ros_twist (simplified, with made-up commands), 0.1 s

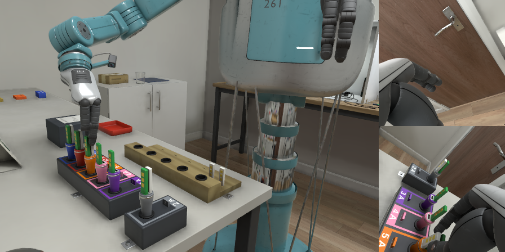R 511 -323 120, 0 1 -100, 67 74 0, 5, tips 13 33 124, 16 60 126, 7 45 62. L 464 92 310, 0 0 -100, -100 0 0, 96, tips 15 12 123, 21 -106 124, 4 -106 125. Base. Camera 947 70 313, -89 -36 -28, -39 92 4

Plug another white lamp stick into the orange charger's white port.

right_twist: {linear: {x: 0.003, y: 0.005, z: 0.058}, angular: {x: 0.00, y: 0.00, z: 0.00}}
right_gripper: {position: 0.007}
right_thumb: {thumb_x: 0.000, thumb_y: 0.000, thumb_z: 0.000}
right_index: {index_x: 0.000, index_y: 0.000, index_z: 0.000}
right_middle: {middle_x: 0.000, middle_y: 0.000, middle_z: 0.000}
left_twist: {linear: {x: 0.000, y: 0.000, z: 0.000}, angular: {x: 0.00, y: 0.00, z: 0.00}}
left_gripper: {position: 0.096}
left_thumb: {thumb_x: 0.000, thumb_y: 0.000, thumb_z: 0.000}
left_index: {index_x: 0.000, index_y: 0.000, index_z: 0.000}
left_middle: {middle_x: 0.000, middle_y: 0.000, middle_z: 0.000}
cmd_vel: {linear: {x: 0.000, y: 0.000}, angular: {z: 0.00}}
